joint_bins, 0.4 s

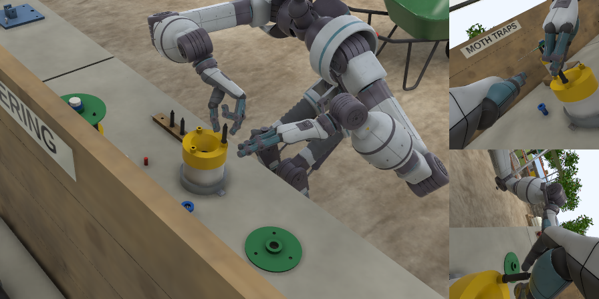R joints 122 7 -67 90 101 -60 -63, 666 335 213, 35 45 -82, -67 73 11, 13, tips 22 35 153, 23 82 155, 9 54 88. L joints 25 61 44 130 70 -71 12, 598 491 174, 40 -6 -91, -90 14 -41, 34, tips 72 -128 92, 37 -174 124, 6 -190 126. Torso joints 273. Camera 1361 1361 1159, -43 -63 -64, -86 51 8

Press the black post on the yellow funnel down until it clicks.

137 135 134 132 137 121 132 33 128 128 128 128 128 128 128 128 130 130 132 123 129 123 130 135 73 128 128 128 128 128 128 128 128 128 127
